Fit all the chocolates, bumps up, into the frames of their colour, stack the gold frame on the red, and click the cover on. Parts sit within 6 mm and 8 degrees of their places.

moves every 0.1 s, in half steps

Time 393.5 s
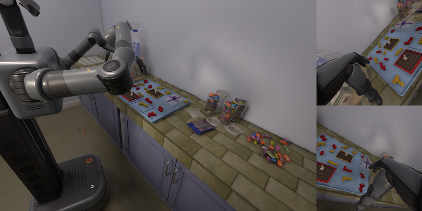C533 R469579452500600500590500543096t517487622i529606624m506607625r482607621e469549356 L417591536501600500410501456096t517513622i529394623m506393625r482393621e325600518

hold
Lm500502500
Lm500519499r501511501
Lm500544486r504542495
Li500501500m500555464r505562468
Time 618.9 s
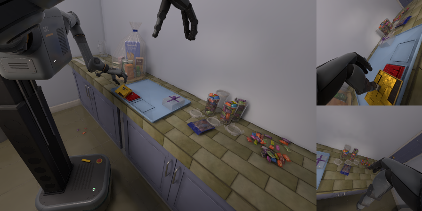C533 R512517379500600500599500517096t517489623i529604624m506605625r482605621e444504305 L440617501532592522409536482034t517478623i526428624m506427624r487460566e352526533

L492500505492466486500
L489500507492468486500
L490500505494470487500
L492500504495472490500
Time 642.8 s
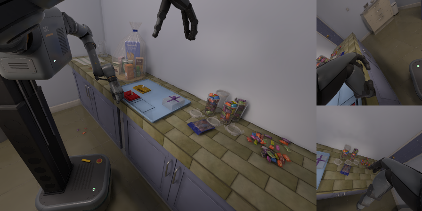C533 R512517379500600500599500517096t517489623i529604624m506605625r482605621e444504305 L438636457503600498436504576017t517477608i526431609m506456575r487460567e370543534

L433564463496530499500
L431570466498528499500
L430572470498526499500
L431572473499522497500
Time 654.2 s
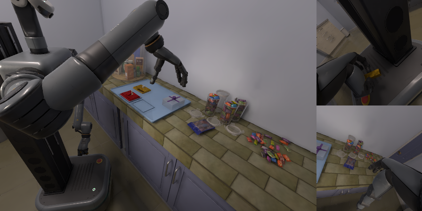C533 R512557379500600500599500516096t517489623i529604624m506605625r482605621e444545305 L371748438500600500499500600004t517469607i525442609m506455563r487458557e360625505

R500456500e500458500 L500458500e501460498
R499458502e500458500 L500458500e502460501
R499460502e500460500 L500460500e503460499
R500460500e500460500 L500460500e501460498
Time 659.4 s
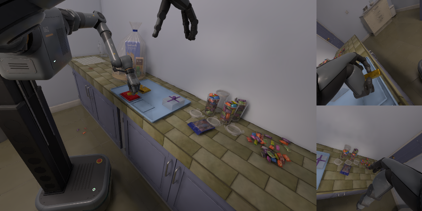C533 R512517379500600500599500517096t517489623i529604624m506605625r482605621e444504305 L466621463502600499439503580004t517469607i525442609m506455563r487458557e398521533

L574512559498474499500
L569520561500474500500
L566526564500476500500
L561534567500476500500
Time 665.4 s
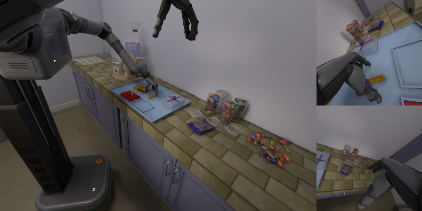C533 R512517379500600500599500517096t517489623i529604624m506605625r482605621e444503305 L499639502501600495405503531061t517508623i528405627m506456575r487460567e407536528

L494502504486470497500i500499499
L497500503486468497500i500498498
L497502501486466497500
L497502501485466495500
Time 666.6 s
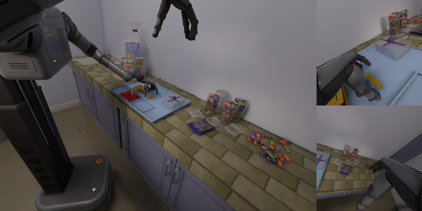C533 R512517379500600500599500517096t517489623i529604624m506605625r482605621e444503305 L498639503524592470412507454057t517504623i528404625m506456575r487460567e380568522

L496502499485466495500
L498502499487466495500
L496502499486466497500
L496502499484468496500
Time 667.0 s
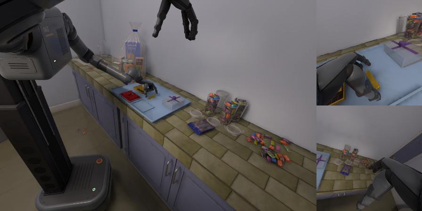C533 R512517379500600500599500517096t517489623i529604624m506605625r482605621e444504305 L497639503534588467427503432057t517504624i528404625m506456575r487460566e375577514

L496504499484466496500
L496502499486466497500e490530464
L498500499489472496500
L498502499491476497500
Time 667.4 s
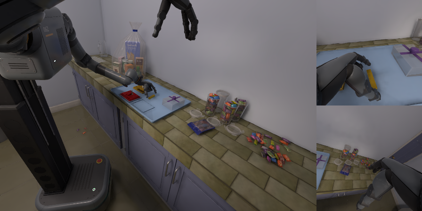C533 R512517379500600500599500517096t517489623i529604624m506605625r482605621e444504305 L497639503544583467445497417057t517504624i528404625m506456575r487460566e373583507

L498502499492482497500
L498500499494488498500
L500500500
hold
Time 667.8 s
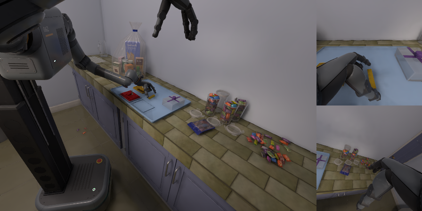C533 R512517379500600500599500517096t517489623i529604624m506605625r482605621e444504305 L497639503548582468451494413057t517504624i528404625m506456575r487460566e372586503

hold
hold
L501504503
L502510507500502500500
L502514507
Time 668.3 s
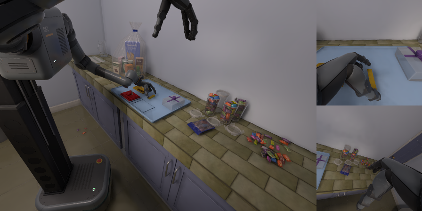C533 R512517379500600500599500517096t517489623i529604624m506605625r482605621e444504305 L497641504548582467450494413057t517504624i528404625m506456575r487460566e373586503

L501516504
L499516502
L500514500
L500510500
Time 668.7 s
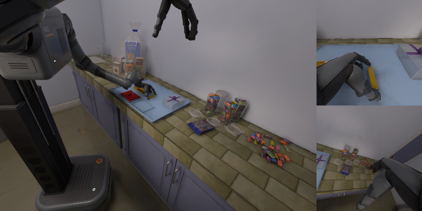C533 R512517379500600500599500517096t517489623i529604624m506605625r482605621e444504305 L497644505548582467450494413057t517504624i528404625m506456575r487460566e373586502

L500506500
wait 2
Lt500497500i500502500
Lt500495500i500504500
Lt500495500i500504500
Lt500495500i500504500
Lt500495500i500504500
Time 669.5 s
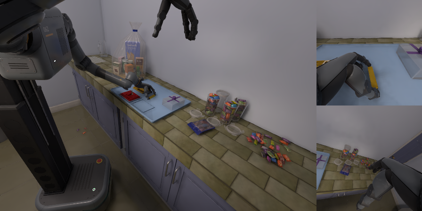C533 R512517379500600500599500517096t517489623i529604624m506605625r482605621e444504305 L497645505548582467450494413048t517497624i528410625m506456575r487460566e373587502

Lt500495500i500504500
Lt500495500i500504500
Lt500498500i500502500
Lt500493500i500507500m500500498r500500499
Lt500488500i499512500m500500497r500500497
Lt500486500i499513500m500500497
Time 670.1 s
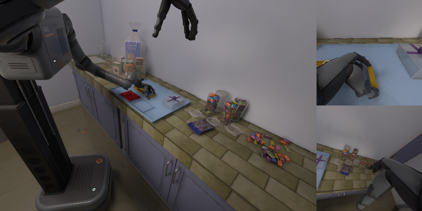C533 R512517379500600500599500517096t517489623i529604624m506605625r482605621e444504305 L497645505548582467450494413044t517495623i527413625m506456574r487460565e373587502

Lt501485500i499513500m500500497r500500497
Lm500500497r500500497
Lt501485500m500500497r500500497
L500502500m500500497r500500497
hold
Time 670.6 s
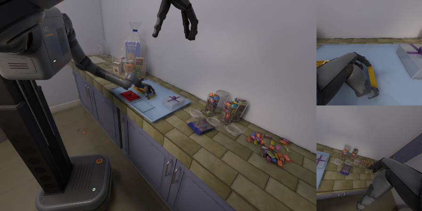C533 R512517379500600500599500517096t517489623i529604624m506605625r482605621e444504305 L497645505548582467450494413044t517495624i527413625m506456569r487460560e373587502

L500498500m500500497r500499497
R500500500 L500496500502500501500
L500492500504500506500m500500497
L503490499507500511500i499514499m500500497r500499499
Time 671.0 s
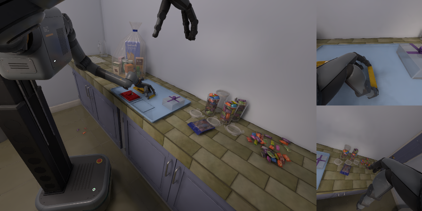C533 R512517379500600500599500517096t517489623i529604624m506605625r482605621e444504305 L497644505546583468451494413043t516494624i527413625m506456566r487459557e374586502

L503488497513502516500e524488515
L503490497518500521500e532488516
L503492497520500527500e542490509
L503494497521500531500
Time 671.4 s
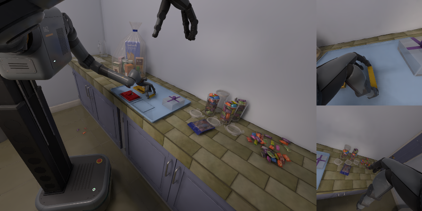C533 R512517379500600500599500517096t517489623i529604624m506605625r482605621e444504305 L497642504532592479451497413043t516494624i527413625m506456563r487458557e380584505

L505496498523500532500
L506496496523500530500
L505496493521500529500t504486500m500499500r500499499
L504496495521500529500
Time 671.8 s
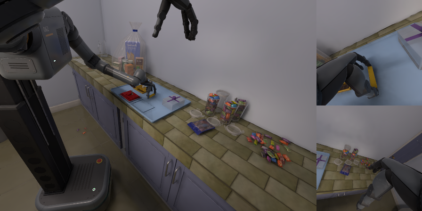C533 R512517379500600500599500517096t517489623i529604624m506605625r482605621e444503305 L497642504510599495451500413043t516494624i527413625m506456563r486458557e391583503

L506498496521500529500
L506498496523500532500
L506498496523500532500
L506498496521500529500t501485500
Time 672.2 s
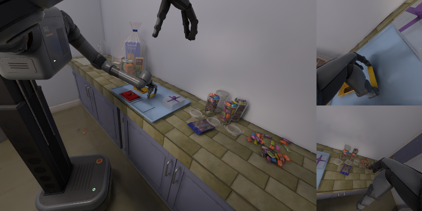C533 R512517379500600500599500517096t517489623i529604624m506605625r482605621e444503305 L498642503487598511451503413044t518495624i527413625m506455563r486457556e404581498

L506500496521500529500
L506502496521500529500
L506502496521500529500
L504502495521500529500
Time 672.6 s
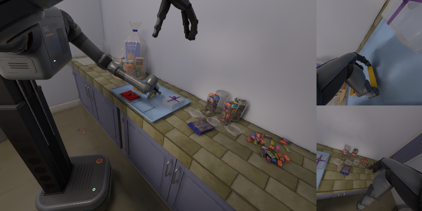C533 R512517379500600500599500517096t517489623i529604624m506605625r482605621e444503305 L498642503465590527450506414044t517494624i527413625m506455563r486457556e416578489

L505504493520500526500
L504506495519500524500
L503506497515500518500
L503506499512500515500
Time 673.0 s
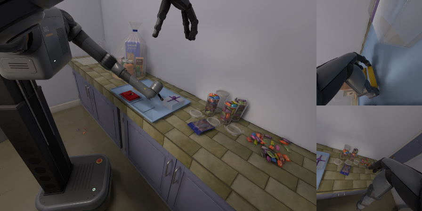C533 R512517379500600500599500516096t517489623i529604624m506605625r482605621e444503305 L498643502450577538449509415044t517494624i527413625m506455563r486457556e426574477

hold
L500502500t501489500i499510500
Lt501496500i500503500
L499502502t500501500i500499500
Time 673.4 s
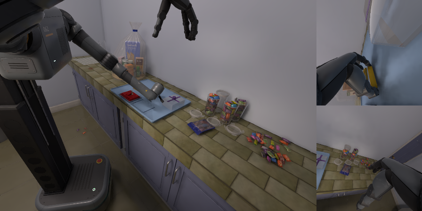C533 R512517379500600500599500517096t517489623i529604624m506605625r482605621e444503305 L498643502447574540448509415044t517495624i527412625m506455563r486457556e428572472

Li500499500
Lt500502500i500499500
Lt500502500i500498500
Lt500506500i500494500m500500502r500501502
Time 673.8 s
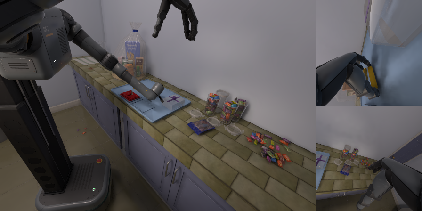C533 R512517379500600500599500517096t517489623i529604624m506605625r482605621e444503305 L498644502447575540448509415048t517497624i527410625m506455563r486457556e428572472

Lt500506500i500494500m500501505r500501505
Lm500502507r500501505
Lm500501507r500501505
Lm500500506r500501505
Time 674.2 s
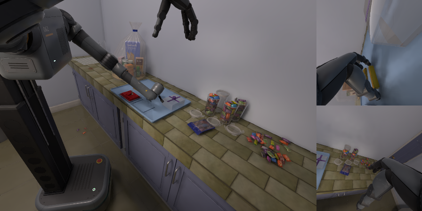C533 R512517379500600500599500517096t517489623i529604624m506605625r482605621e444503305 L498644502447575540448509415056t516503624i528405625m506457571r487458562e428572472

L500496500r500501505
L500492500
L498492499496500494500m500500501
L497492501491500488500
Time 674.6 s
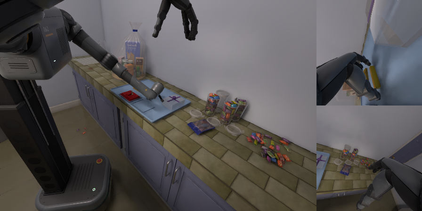C533 R512517379500600500599500517096t517489623i529604624m506605625r482605621e444503305 L499643502448575540448509415056t516503624i528404625m506456574r487459566e427573475

L496492505487500483500
L494492504483500477500
L494494504480500474500e451516563
L494496504478500473500
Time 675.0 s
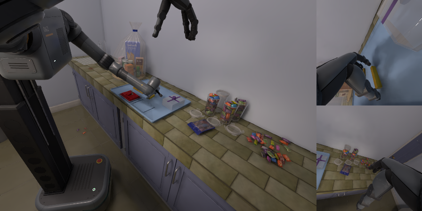C533 R512517379500600500599500517096t517489623i529604624m506605625r482605621e444504305 L498641503462588530450507414056t516503624i528404625m506456575r487459566e418577488

L494498504479500471500
L494498504479500471500
L494498504479500471500
L494500504477500470500
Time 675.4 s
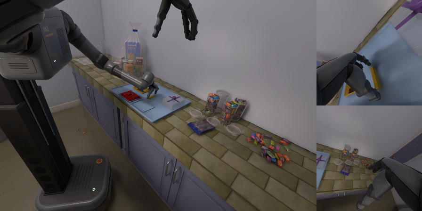C533 R512517379500600500599500517096t517489623i529604624m506605625r482605621e444504305 L498641503483597514451504413056t516503624i528404625m506456575r487459566e406580497

L494502504477500470500
L494502504479500471500
L494502504479500471500
L494502504479500471500
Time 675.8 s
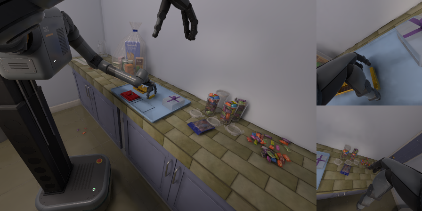C533 R512517379500600500599500517096t517489623i529604624m506605625r482605621e444504305 L497641504506600497451500413056t516503624i528404625m506456575r487459566e394583503

L496502505479500471500
L496504505477500470500
L494506504477500470500
L495506502479500471500
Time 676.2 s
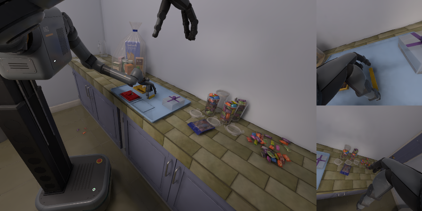C533 R512517379500600500599500517096t517489623i529604624m506605625r482605621e444504305 L497641504525595483451497413056t516503624i528404625m506456575r487459566e382584505

L495506502481500472500e457502501
L497504503482500474500
L497504501488500485500
hold
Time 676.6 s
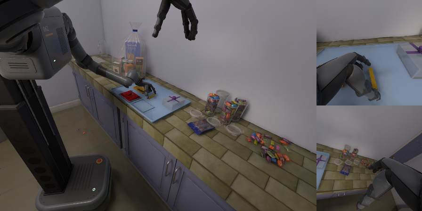C533 R512517379500600500599500517096t517489623i529604624m506605625r482605621e444503305 L497642505543585470450494413056t516503624i528404625m506456575r487459566e375585504

L500500500
hold
L500502500501500498500
L500506500498502495500
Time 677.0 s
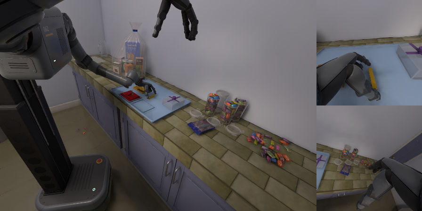C533 R512517379500600500599500517096t517489623i529604624m506605625r482605621e444503305 L497642505543585470450495413056t516503624i528404625m506456575r487459566e375585504

L500512500495504492500
L500514500
L501512498499500497500
hold
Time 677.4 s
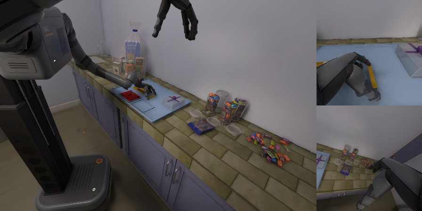C533 R512517379500600500599500517096t517489623i529604624m506605625r482605621e444503305 L498645504547582467449495414056t516503624i528404625m506456575r487459566e374586503

hold
hold
Lt500495500i499505500
hold
Lt500495500i499505500
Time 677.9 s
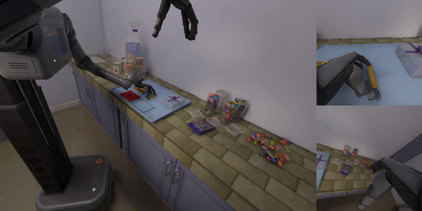C533 R512517379500600500599500517096t517489623i529604624m506605625r482605621e444503305 L498645504547582467449495414052t517501624i528408625m506456575r487459566e374586503

Lt500495500i500505500
Lt500495500i500505500
Lt500494500i500505500
Li500501500
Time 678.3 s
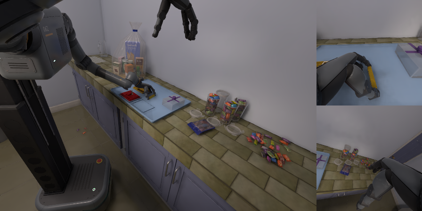C533 R512517379500600500599500517096t517489623i529604624m506605625r482605621e444503305 L498645504547582467449495414046t517498623i527413625m506456575r487459566e374586503

Li500504500
Lt499490501i499509500m500500497r500500497
Lt500486500i499514499
Lt500485500m500500497r500500497
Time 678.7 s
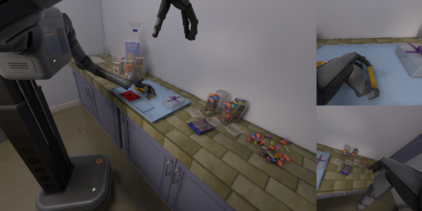C533 R512517379500600500599500517096t517489623i529604624m506605625r482605621e444503305 L498645504547582467449495414045t517497624i527415625m506456572r487459564e374586503

Lt500484500i499513499m500500497r500500497
Lm500500497r500500497
Lm500500497r500500497
Lm500500497r500500497
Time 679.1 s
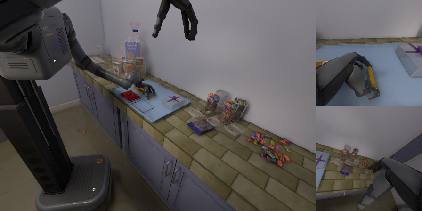C533 R512517379500600500599500517096t517489623i529604624m506605625r482605621e444503304 L498645504547582467449494414045t517497623i527415625m506456568r487459560e374586503

L499500502
L499498502m500500497r500499498
L500494500502500501500
L502490501504502506500
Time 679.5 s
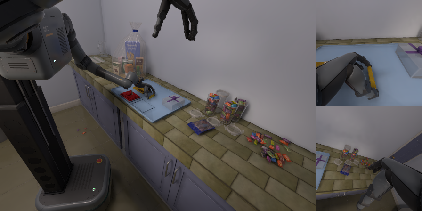C533 R512517379500600500599500517096t517489623i529604624m506605625r482605621e444503305 L497644504546582467449495414044t515497623i527415625m506456565r487459558e374586503

L503490499510502512500t503485500m500499498r500499499
L503490497516500521500
L504492495518500526500
L504492495521500529500
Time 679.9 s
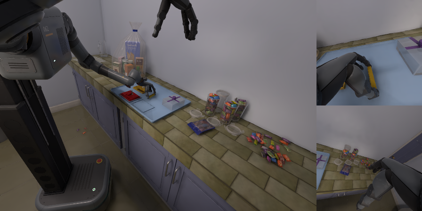C533 R512517379500600500599500517096t517489623i529604624m506605625r482605621e444503305 L498642504534591476449496414045t516497623i527415625m506455563r486458557e379584505

L503494497523500530500e549490505
L505494498523500530500
L505496498521500529500
L505498493521500529500
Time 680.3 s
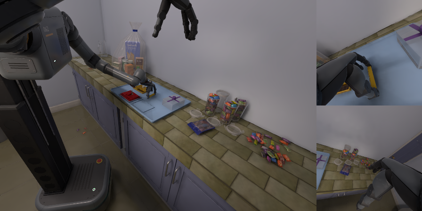C533 R512517379500600500599500517096t517489623i529604624m506605625r482605621e444503305 L498642504510599494450500414045t516497623i527415625m506455563r486458557e390582505

L505498493523500532500
L506496496523500532500
L506496496521500529500
L506498496521500529500
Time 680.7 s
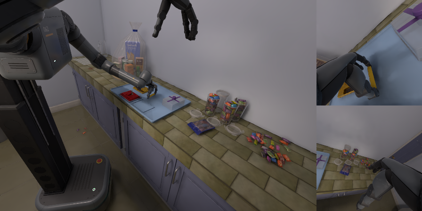C533 R512517379500600500599500517096t517489623i529604624m506605625r482605621e444503305 L498642503487599511449503414045t516497623i527415625m506455563r486458557e402581500

L506500496521500529500
L506500496521500529500
L504502495523500530500t504485500
L504502495523500530500
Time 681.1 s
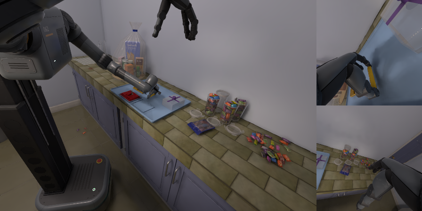C533 R512517379500600500599500517096t517489623i529604624m506605625r482605621e444503305 L498642503468591525449505414045t517497623i527415625m506455563r486458557e414578492

L506504496522500527500
L506504496518500526500
L504506495515500523500
L503508497513500517500t501485500
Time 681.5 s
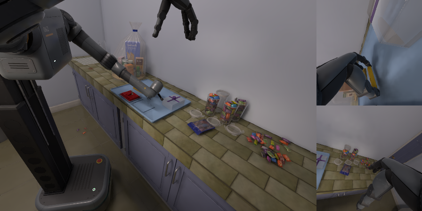C533 R512517379500600500599500516096t517489623i529604624m506605625r482605621e444503305 L499643502449577538447507415045t518497624i527415625m506455563r486458557e425574479

L502506501509500510500
L499504502
L499504502t501492500i500507500
Lt501500500i500501500
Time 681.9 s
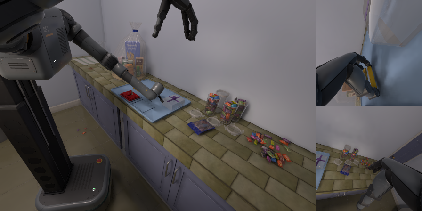C533 R512517379500600500599500517096t517489623i529604624m506605625r482605621e444503305 L499644502447574540447508416045t517497623i527415625m506455563r486458557e428572473

Lt501501500i500499500
Lt500502500i500499500
Lt500502500i500498500
Lt500502500i500497500
